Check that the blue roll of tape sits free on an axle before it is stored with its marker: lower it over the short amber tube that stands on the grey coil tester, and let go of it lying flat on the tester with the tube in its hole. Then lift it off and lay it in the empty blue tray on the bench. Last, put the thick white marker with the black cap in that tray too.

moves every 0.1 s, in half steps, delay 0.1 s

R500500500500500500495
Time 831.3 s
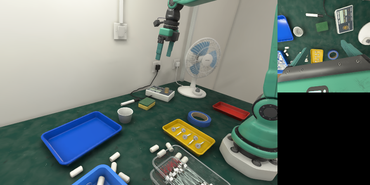C524 R531532421492599509557497582110

R507510494
R520524488498502498483
R540546474495506497500
R560570461493508493489
R574586452490510492500
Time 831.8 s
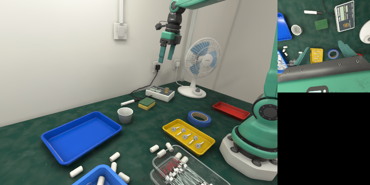C524 R535537419493599508558498581084

R581596447490512492488
R585600444490514492500
R585602444490514492488
R585602444490514492500
R585600444490516492490
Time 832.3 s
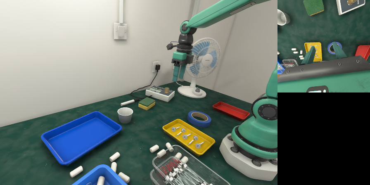C524 R552557408499600501565500576058

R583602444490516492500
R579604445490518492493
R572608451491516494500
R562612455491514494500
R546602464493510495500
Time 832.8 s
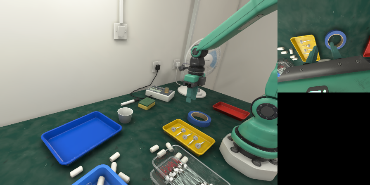C524 R569579397504600494574501567041

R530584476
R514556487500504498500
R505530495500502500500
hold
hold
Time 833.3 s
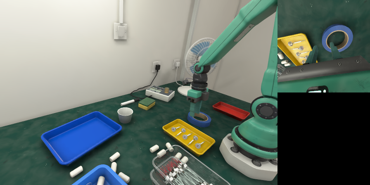C524 R574593392505599491577502564041

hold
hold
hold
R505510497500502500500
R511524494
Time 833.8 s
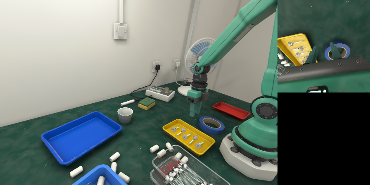C524 R574594392505599491577502564041

R514540489500504500500
R513550491
R509550492
R505544495
hold
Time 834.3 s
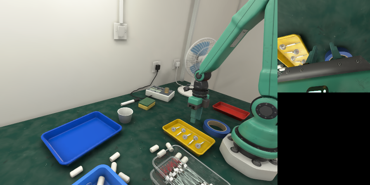C524 R576602391505599491578502563041

R502512498
hold
R500502500500500500460
R500500500
hold
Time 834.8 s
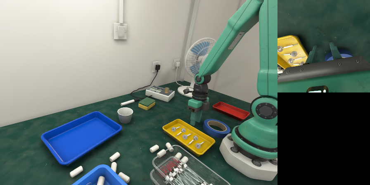C524 R577605390505599491578502563038

hold
hold
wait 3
R500484500498500498509
R502466498495500497525
R507442493488502492500
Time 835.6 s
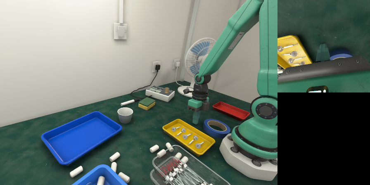C524 R577604390505599491578502563000

R513432485482502489533
R523444473473504485500
R533468461468504482505
R537490452465506480500
R537500452466506482500
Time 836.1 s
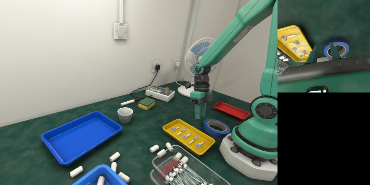C524 R580593387513596477579504561038

R531504461473506485500
R523504471480504490500
R513502483489502494500
R504500491493500497503
R502500498498500498500
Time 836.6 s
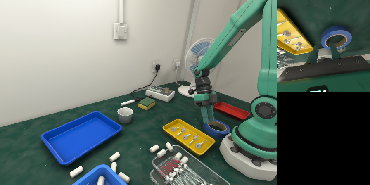C524 R586593379521589459582507557038

hold
hold
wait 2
R501512496
R504524489
R509538484
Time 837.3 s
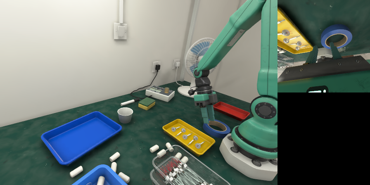C524 R586594378521588458582507557041

R511542482
R511542482
R509536484
R506524489
hold
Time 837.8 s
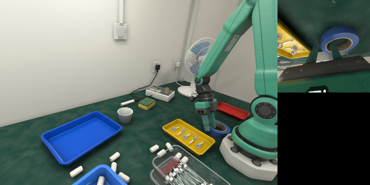C524 R588602375522588458582507557041

hold
R500500500500500500460
hold
hold
hold
hold
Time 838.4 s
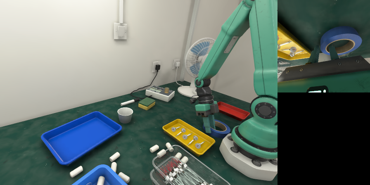C524 R589603374522588458582507557021

hold
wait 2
R498484509
R491464518
R484432532
R476410544
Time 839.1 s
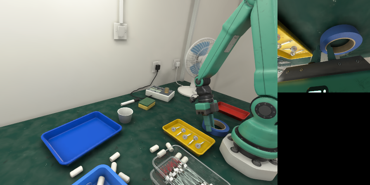C524 R588601375521588458582507557020

R467398560
R459400571
R448418586500498500500
R440438598
R434466607500496500500
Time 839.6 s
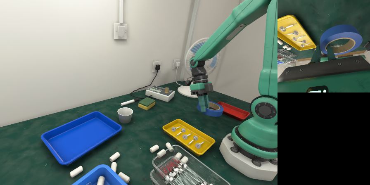C524 R581582388522588458582507557020

R431484612
R427498613500496500500
R427502615
R425504615
R427506615500498500500
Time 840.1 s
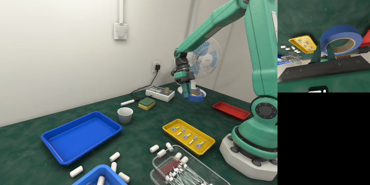C524 R567578411523588459580507559020

R425506613
R427506613
R427504611502498502500
R432504606
R444504587
